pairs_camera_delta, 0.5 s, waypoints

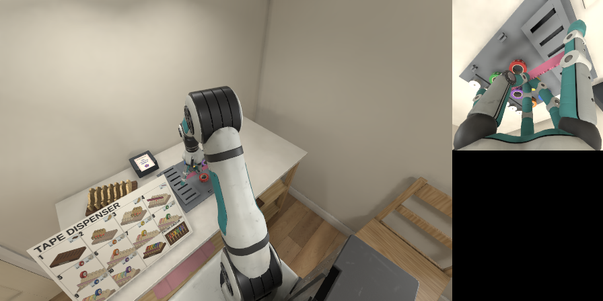R -151 99 926, 1 73 69, -62 -53 57, 1, tips 0 -7 145, 95 -31 143, 6 7 147, -6 7 147, -92 -30 144. Base. Camera 1599, 0 -74 -68

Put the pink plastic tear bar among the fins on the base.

position x=-143 y=-3 z=+4 rotation rx=+1.1 ry=+3.3 rz=+4.2 grip=-1 thumb thumb_x=+0 thumb_y=+11 thumb_z=-7 index index_x=+5 index_y=-1 index_z=-3 middle middle_x=-9 middle_y=-10 middle_z=-8 ring ring_x=+8 ring_y=-10 ring_z=-8 little little_x=+2 little_y=+1 little_z=+1
